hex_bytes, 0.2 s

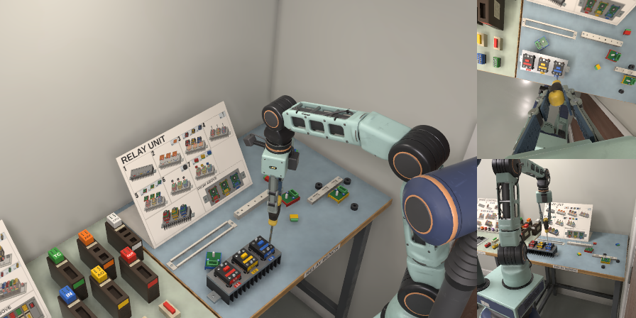R 135 1105 1115, 3 100 -2, 29 1 96, 31. Base. Camera 1382, 2 65 76, 100 -4 0

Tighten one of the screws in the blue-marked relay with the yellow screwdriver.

8048198057DA7EF2FCD71800800800
